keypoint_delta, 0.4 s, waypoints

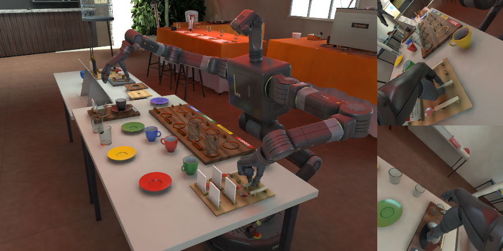R -353 395 1450, 0 100 0, -89 0 -45, 96, tips 15 -12 123, 21 106 124, 4 106 125, -13 107 122, -28 104 102. L 226 590 861, 0 100 0, 48 0 -87, 0, tips 15 -38 124, 16 -56 125, 6 -44 69, -10 -40 60, -21 -39 55. Base. Camera 622, 1 40 91, 100 -1 0

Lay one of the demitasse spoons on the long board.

R500500500500500500500500500 L500489501t500493498i501506498m500500498r500499499l500499499
